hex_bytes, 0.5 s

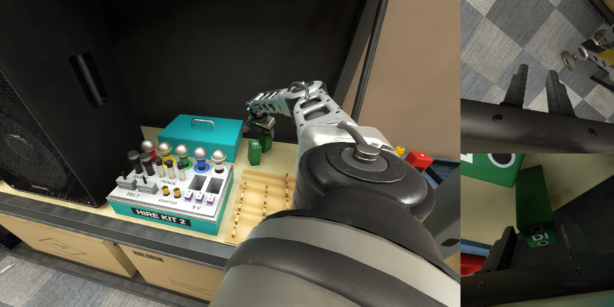R 169 425 732, 35 87 36, -72 0 69, 59. L -410 291 -328, -7 97 25, 97 0 25, 26. Base. Head -58 37. Camera 1343, 0 60 80, 100 0 0

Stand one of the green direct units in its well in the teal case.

7FA7FE8CB80080080077A800800800800800800C42800800800800800
